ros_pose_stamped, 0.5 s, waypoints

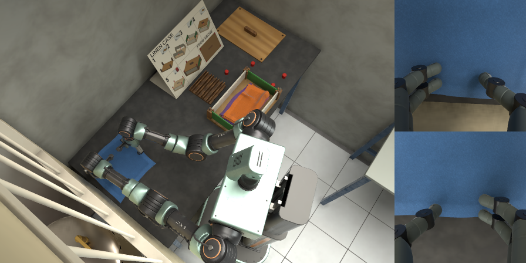R 608 -91 835, 6 9 -99, 95 -32 2, 50, tips 0 -34 145, 12 33 147, -12 33 147. L 669 76 834, 1 -1 -100, -95 32 -1, 50, tips 0 34 145, 12 -33 147, -12 -33 147. Base. Camera 99 295 2368, 15 -35 -93, -94 -34 -2
right_pose: {position: {x: 0.6078, y: -0.0914, z: 0.8345}, orientation: {x: -0.810, y: -0.585, z: -0.049, w: 0.020}}
right_gripper: {position: 0.0499}
right_thumb: {thumb_x: 0.0000, thumb_y: -0.0340, thumb_z: 0.1455}
right_index: {index_x: 0.0115, index_y: 0.0330, index_z: 0.1465}
right_middle: {middle_x: -0.0115, middle_y: 0.0328, middle_z: 0.1467}
left_pose: {position: {x: 0.6685, y: 0.0760, z: 0.8340}, orientation: {x: -0.584, y: 0.812, z: -0.006, w: 0.002}}
left_gripper: {position: 0.0500}
left_thumb: {thumb_x: 0.0000, thumb_y: 0.0340, thumb_z: 0.1455}
left_index: {index_x: 0.0115, index_y: -0.0332, index_z: 0.1470}
left_middle: {middle_x: -0.0115, middle_y: -0.0329, middle_z: 0.1466}
base: {forward: 0.0000, left: 0.0000, turn_left: 0.000}

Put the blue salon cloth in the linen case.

right_pose: {position: {x: 0.6079, y: -0.0918, z: 0.8214}, orientation: {x: -0.810, y: -0.585, z: -0.049, w: 0.020}}
right_gripper: {position: 0.0501}
right_thumb: {thumb_x: 0.0000, thumb_y: -0.0346, thumb_z: 0.1454}
right_index: {index_x: 0.0115, index_y: 0.0331, index_z: 0.1464}
right_middle: {middle_x: -0.0115, middle_y: 0.0330, middle_z: 0.1466}
left_pose: {position: {x: 0.6684, y: 0.0757, z: 0.8203}, orientation: {x: -0.584, y: 0.812, z: -0.006, w: 0.002}}
left_gripper: {position: 0.0502}
left_thumb: {thumb_x: 0.0000, thumb_y: 0.0346, thumb_z: 0.1454}
left_index: {index_x: 0.0115, index_y: -0.0333, index_z: 0.1469}
left_middle: {middle_x: -0.0115, middle_y: -0.0331, middle_z: 0.1465}
base: {forward: 0.0001, left: 0.0001, turn_left: 0.000}
